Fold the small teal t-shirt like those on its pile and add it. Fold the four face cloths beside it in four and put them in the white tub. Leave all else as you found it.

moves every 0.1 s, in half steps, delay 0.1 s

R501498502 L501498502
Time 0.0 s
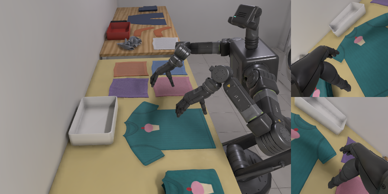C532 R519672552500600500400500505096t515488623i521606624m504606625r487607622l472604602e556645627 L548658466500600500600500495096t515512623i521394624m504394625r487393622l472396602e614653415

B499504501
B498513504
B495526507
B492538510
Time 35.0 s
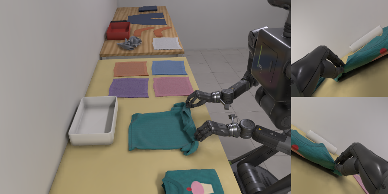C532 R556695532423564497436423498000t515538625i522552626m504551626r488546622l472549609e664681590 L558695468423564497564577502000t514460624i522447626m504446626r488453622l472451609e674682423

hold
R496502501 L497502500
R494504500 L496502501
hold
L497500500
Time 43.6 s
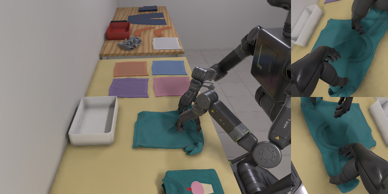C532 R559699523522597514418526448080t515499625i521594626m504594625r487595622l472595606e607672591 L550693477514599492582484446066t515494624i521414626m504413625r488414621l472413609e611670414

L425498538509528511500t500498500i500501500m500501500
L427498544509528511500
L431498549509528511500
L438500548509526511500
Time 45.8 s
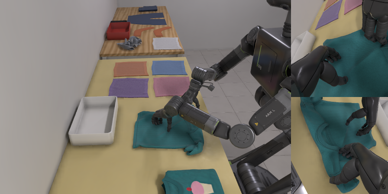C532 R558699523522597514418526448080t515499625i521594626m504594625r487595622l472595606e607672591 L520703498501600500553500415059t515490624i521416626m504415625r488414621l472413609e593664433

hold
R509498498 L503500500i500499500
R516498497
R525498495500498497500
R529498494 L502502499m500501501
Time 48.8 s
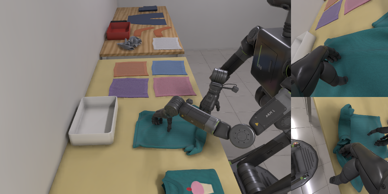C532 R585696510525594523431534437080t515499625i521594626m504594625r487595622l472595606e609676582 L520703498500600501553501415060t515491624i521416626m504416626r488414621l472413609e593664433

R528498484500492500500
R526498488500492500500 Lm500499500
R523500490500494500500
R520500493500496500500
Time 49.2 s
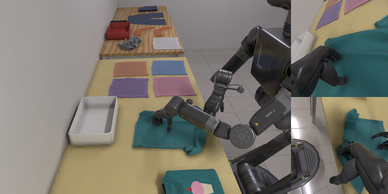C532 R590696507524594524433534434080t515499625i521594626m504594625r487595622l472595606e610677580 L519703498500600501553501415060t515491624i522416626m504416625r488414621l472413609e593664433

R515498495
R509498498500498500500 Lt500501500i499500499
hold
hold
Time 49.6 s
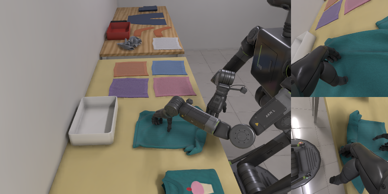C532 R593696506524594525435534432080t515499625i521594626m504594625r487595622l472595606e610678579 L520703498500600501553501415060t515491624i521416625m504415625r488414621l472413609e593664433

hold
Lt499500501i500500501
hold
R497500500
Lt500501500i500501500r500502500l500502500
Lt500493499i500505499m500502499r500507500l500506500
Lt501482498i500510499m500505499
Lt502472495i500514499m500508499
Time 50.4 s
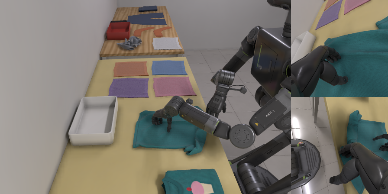C532 R593696506524594525435534432080t515499625i521594626m504594625r487595622l472595606e610678579 L520703498500600501553500415059t515490625i521417625m504416625r488417621l472416609e593664433

Lt501481497m500508500r499506500l500505500
Lt500492498i500508499m500508500r499509500l500509500
Lt499502501m500507500r500510500l500510500
Lt499505501i500502500r500508500l500508500
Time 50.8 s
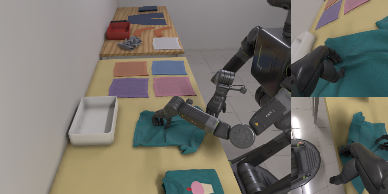C532 R593696506524594525435534432080t515499625i521594626m504594625r487595622l472595606e610678579 L520703498500600500553500415025t516467622i521430624m504425624r487425621l472423609e593664433

Lt500505502r500505500l500505500
Lt500505501i500500501m500502501r500504500l500504500
L500502500t500504501
Lr500502500
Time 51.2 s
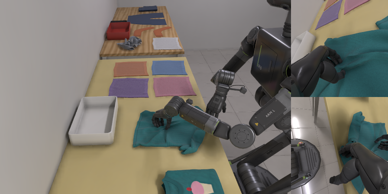C532 R593696506524594525435534432080t515499625i521594626m504594625r487595622l472595606e610678579 L520703498500600501553500415027t515473623i521432625m504430625r487434621l472432609e593664433

L502502499r500502500l500502500
Lt500502501
R498500501 L502502499
R493500504
R485504507 Lm500501500r500501500
R481510508
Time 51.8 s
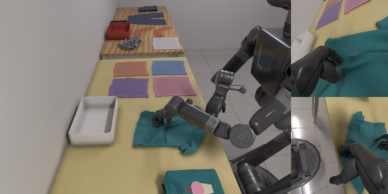C532 R592696507524594525435534432080t515499625i521594626m504594625r487595622l472595606e610678579 L520703498500600501553500415028t515474624i521432625m504431625r487436621l472434609e593664433

R484514509 Ll501501500
R489512512500502500500
R496506520
R499502530
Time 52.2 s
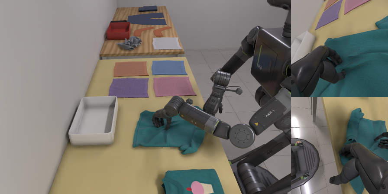C532 R589698508524594525435535432080t515499625i521594626m504594625r487595622l472595606e610677582 L519703498500600501553500415027t515474624i521432625m504431625r487437621l473435609e593664433

R500502537500502500500
R500502540
R500502537i500500499
R499500535502502499500 L502502499
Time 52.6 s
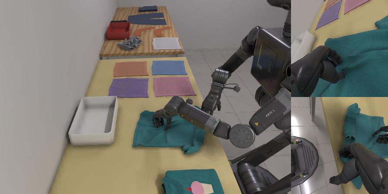C532 R588699516524594524434534433080t515499625i521594626m504594625r487595622l472595606e613676588 L520703498500600500553500415027t515474624i521432625m504431625r487437621l473435609e593664433

R497500534502504499500
R499500530
R501500526i499501500
R500500518
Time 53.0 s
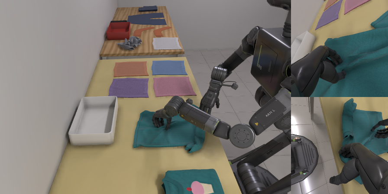C532 R588699522524594524433534434080t515499625i521594625m504594625r487595622l472595606e615674595 L520703498500600500553500415027t515474624i521432625m504431625r487437621l473435609e593664433

R499500514500502500500
hold
Ri500500501
hold
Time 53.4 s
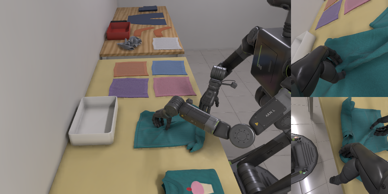C532 R588699524524594523432534434080t515499625i521595625m504594625r487595622l472595606e617673598 L520703498500600500553500415027t515474624i521432625m504431625r487437621l473435609e593664433

hold
R494478502498502501500t500501500i500499500m500498501r500499500l501492503 L500480497500498500500
R485456505495504507500t500506500i500494500m500493501r500494500l501485503 L498460494498496501500t500502500r500498500l500498500
R474444506492506509500t500511500i500490500m500488500r500489500l500482502 L492446488498492501500t500503500i500497500m500497500r500494501l499493500
R464448504491506511500t500511500i500490500m500489500r500489500 L491452484500488500500t500504500i500495500m500495500r500490500l500490500
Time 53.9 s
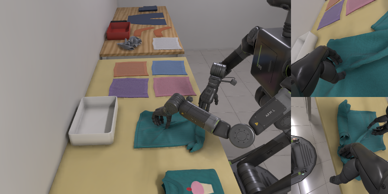C532 R586694525522595521430530435073t515502625i521591626m504590626r488592622l473585609e615672598 L519699497500600500555500416029t515476624i521432625m504432625r487436621l473435609e593663432

R449458504492508509500t500510500i500490500m500488500r500489500l500496500 L485462476500480500500r500491500l500491500
R434468503492510509500t500510500i500490500m500490500r500488500l500499500 L480474470500476500500
R420474502494510508500t500510500i500490500m500494500r500495500 L475482461500474500500
R410478503495510510500t500503500i500494500m500496500r500495500 L472486455500474500500
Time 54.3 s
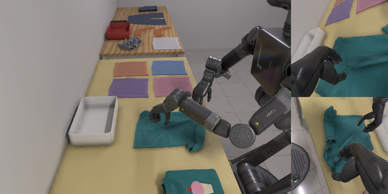C532 R574686526517598514425522438047t515515625i521578626m504576626r487577622l472577609e611670598 L516692492500600500566500425037t515479624i521427625m504427625r487426621l473425609e592661430

R402482502495510510500t500503500 L470488452500474500500
R399484502495508510500t500502499i500497499m500498499 L468490451500474500500
R398486501492508509500t501509499i500495499m500497499 L470490452500474500500
R397488499492510509500t500502500i500500499m500500499 L468492454500474500500
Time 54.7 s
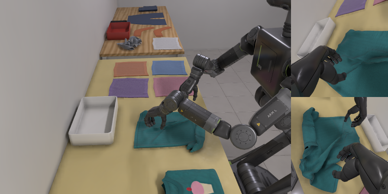C532 R554683526512599510420516442038t515520624i521572625m504573625r488575622l472576609e604667596 L509690482501600500578500438037t515479624i521427625m504427625r487426621l473424609e591660427

R401494501493510511500i500502500m500501500 L469494458498474501500
R404494498495510510500 L470496462498474501500
R405500494497508508500t500498500 L473496468501476502500
R408502484495506507500 L475500474501478502500
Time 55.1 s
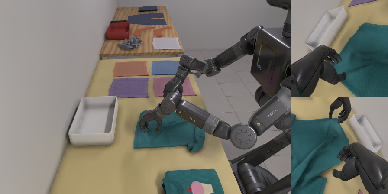C532 R533682525507600504416509447037t515521624i521573625m504573625r488574622l472576609e597664591 L503689474500600500588499453037t515479624i521427625m504427625r487426621l473424609e590659426

R405510476497506505500 L474504475498478501500
R406514467498506507500 L473506478498478501500
R408520460500506506500 L475508480500480500500
R411524458498506507500 L476510481500480500500
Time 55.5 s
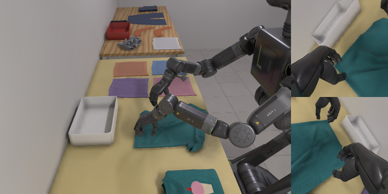C532 R514684520504600502413505450038t515520624i521573625m504573625r488574622l472576609e589661582 L497691469500600500594500467037t515479624i521427625m504427625r487426621l473424609e589658428

R421530460498506507500 L479512484500480500500
R435534467498506507500 L481514487500480500500
R452540475 L485520489498482501500
R466544482 L489524493498486501500
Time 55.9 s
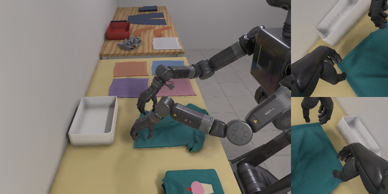C532 R498691513501600501411502454038t515520624i521573625m504573625r488574622l472576609e582657570 L492694466501600500598499480037t515479624i521427625m504427625r487426621l473424609e588657430

R480546488 L495530497500492500500
R489538493498502501500 L496526498500494500500
R496524498 L499516498
L501504502
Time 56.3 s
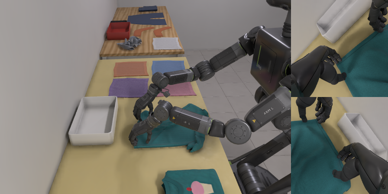C532 R494698510501600501411501454038t515520624i521573625m504573625r488574622l472576609e581656564 L491699465501600500599499486037t515479624i521427625m504427625r487426621l473424609e588657432

hold
hold
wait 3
R504496502
hold
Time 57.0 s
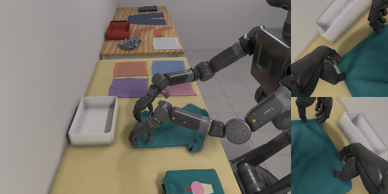C532 R494700510501600500411501455038t515520624i521573625m504573625r488574622l472576609e581656563 L491700465500600500599500486037t515479624i521427625m504427625r487426621l473424609e588657433

hold
hold
R502500499
R502506499 L503504500
R503512500 L503512500
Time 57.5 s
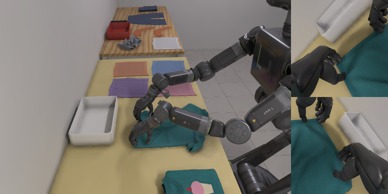C532 R494700510501600500411501455038t515520624i521573625m504573625r488574622l472576609e581656563 L491700465500600500599500486037t515479624i521427625m504427625r487426621l473424609e588657433

R503514500 L501516502
R501512502 L501512502
R501508502 L501508502
R503508500 L503508500
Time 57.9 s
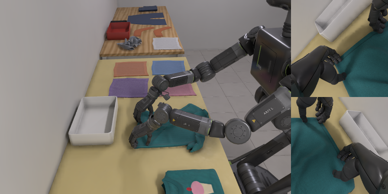C532 R494703510501600500411501454038t515520624i521573625m504573625r488574622l472576609e581657563 L491703465500600500599500486037t515479624i521427625m504427625r487426621l473424609e588658433

R503508500 L503508500
Li501499501m500500501
hold
Rm500500501 Lt500501500
Ri501501501
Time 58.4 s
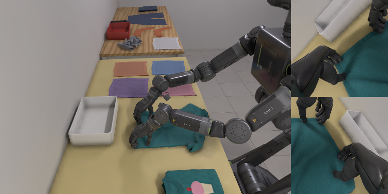C532 R494703510500600500411500454038t515520624i521573625m504573625r488574622l472576609e581657562 L491703465500600500599500486037t515479624i521428625m504427625r487426621l473424609e588658434

hold
Li500498500m500499500
Rt500501500
Rm500501500 Lm500498501
Rt500505500i500495500m500495500r500494500l500495500 Lt500496500i500504500m500504500r500505500l500505500
hold
Rt500505500i500495500m500495500r500494500l500495500 Lt500496500m500505500r500505500l500505500
Rt500504500i500495500m500495500r500494500l500495500 L503506497t500496500i500504500m500504500r500505500l500505500
Rt500504500i500495500m500495500r500494500l500495500 Lt500496500i500504500m500504500r500505500l500505500
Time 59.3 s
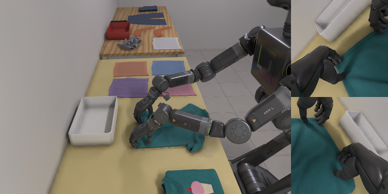C532 R493703510500600500411500454029t515524624i521569625m504568625r488569622l472571609e581657562 L491703466500600500599500486031t515477624i521431625m504431625r487431621l473429609e588658434

Rt500504500i500495500m500495500r500494500l500495500 Lt500496500i500504500m500504500r500505500l500505500
R504506505t500505500i500495500m500495500r500494500l500495500 Lt500496500i500504500m500504500r500505500l500505500
R504506505502500499500t500505500i500495500m500495500r500494500l500495500 Lt500496500i500504500m500504500r500505500l500505500
Rt500505500i500495500m500495500r500494500l500495500 Lt500495500i500504500m500504500r500505500l500505500
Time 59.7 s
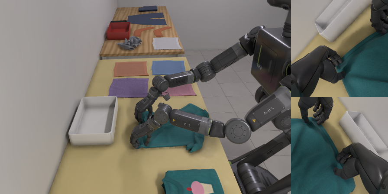C532 R494703510500600500411500454020t515528624i521564625m504562625r488562622l472565609e581657562 L490703465500600500599500486024t515474624i521435625m504436625r487437621l472435609e588658434

Rt500505500i500495500m500495500r500494499l500495500 Lt500495500i500504500m500504500r500505500l500505500
Rt500505500i500495500m500495500r500494499l501495500 Lt501495500i500504500m500504500r500505500l500505500
R504508502t500506500i500495500m500495500r500494500l501495500 Lt501495500i500504500m500504500r500505500l500505500
Rt500506500i500494500m500495500r500495500l500495500 Lt501495500i500504500m500504500r500505500l500505500
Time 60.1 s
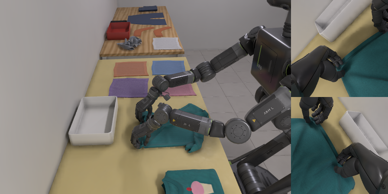C532 R494703510500600500411500454009t515533625i521558626m504556625r487554621l472559609e581657563 L491703465500600500599500486014t514470624i521440625m504440625r487443622l472441609e588658434

Rt500506500i500494500m500494500r500495500l500495500 Lt500495500i500504500m500504500r500505500l500505500
Rt500507500i500494500m500494500r500496500l500495500 Lt500494500i500504500m500504500r500505500l500505500
R504508505t500508499i500493498m500494499l500495500 Lt500494500i500504500m500505500r500505500l501505500
Rt500509499m500495499l500496500 Lt500493499i500505500m500505500r500504500
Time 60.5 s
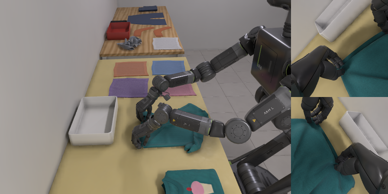C532 R494703510500600500411500454000t515537626i521552626m504551626r487548622l472553609e581657562 L491703465500600500599500486006t515466625i521444625m504445625r487449622l472447609e588658434

R504508505t501518493i499490496m501494497 Lt500493499i500506500m500505500
Rt503533485i498483493m501491495 Lt500497499i500506499m500506500
Rt505544476i497477488m502487492 Li500507498m500506499
R503506503i497478489 Lt502481494i499510496m501505497
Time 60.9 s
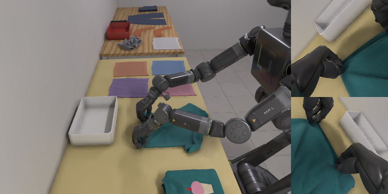C532 R494703510500600500411500454000t515537626i521550625m504549626r487547622l472549609e581657562 L490703465500600500599500486001t515464626i521447626m504449626r487453622l473451609e588658434

Rm502488493 L506506498t504467486i498516493m501507495
R503506503 Lt506457478i497522490m501510494
L503506497i498522489
Lt506459478
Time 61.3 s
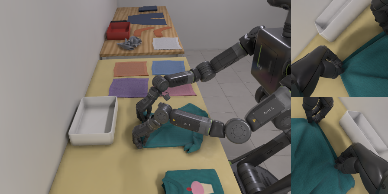C532 R494703510500600500411500454000t516540625i522550626m504549626r487547622l472549609e581657562 L491703466500600500599500486000t514463625i519448626m504449626r487453622l473451609e588658434

Lt506458478i498523489
Lm502512494
hold
Li497525488
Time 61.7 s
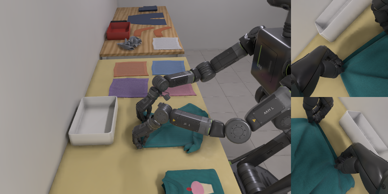C532 R494703510500600500411500454000t516540625i522550626m504549626r487547622l472549609e581657562 L491703465500600500599500486000t515462625i521447626m503449626r487453622l473451609e588658434

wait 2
Lt506458478
hold
R501496502500500500500
R503490500 Lm504512494
R504480502
R505466503503500500500 L504508499m502513493
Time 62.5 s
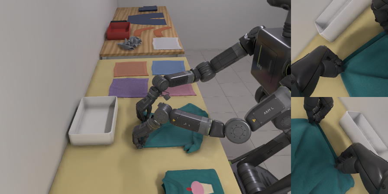C532 R494702510500600500411500454000t516540625i522550626m504550626r487547622l472549609e581657563 L490703465500600500599500486000t515462625i522447626m503449626r487453622l473451609e588658434

R504452502507500502500
R505446496512500505500
R506448492518500508500
R509448489519500510500
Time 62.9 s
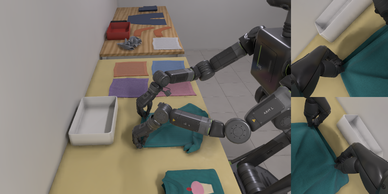C532 R494694510498600505411501454000t516540625i522550626m504550626r487547622l472549609e580655564 L490703466500600500599500486000t515461625i522447626m503449626r487453622l473451609e588658434

R509450489519500510500
R508462491514500507500
R506474495510500505500
hold
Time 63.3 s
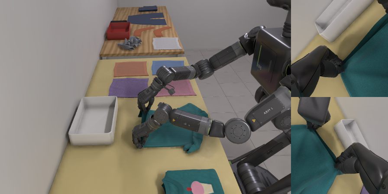C532 R496685509492598517411500454000t516540625i522551626m504550626r487547622l472549609e579653563 L490703466500600500599500486000t515461625i522447626m503449626r487453622l473451609e588658434

R501494502
hold
hold
hold
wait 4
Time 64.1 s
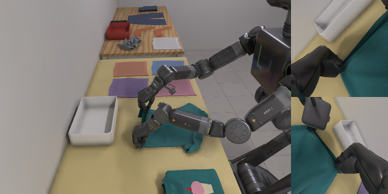C532 R496684509491598518411500454000t516540625i522551626m504550626r487547622l472549609e578652562 L490703466500600500599500486000t515461625i522447626m503449626r487453622l473451609e588658434

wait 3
R497480503 L504488499
R493462504 L503466500
R491446505 L500442503
R491442505 L501432504
R488444505 L501432504
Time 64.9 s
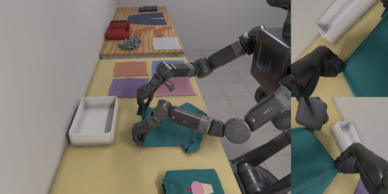C532 R494678509491598519411500455000t516540625i522551626m504550626r487547622l472549609e576650562 L490697466500600500599500486000t515460625i522447627m503452625r487453622l473451609e587657433

R488450505 L500436506
R490460503 L498446504
R491468502 L500454503
R494478502 L501466502
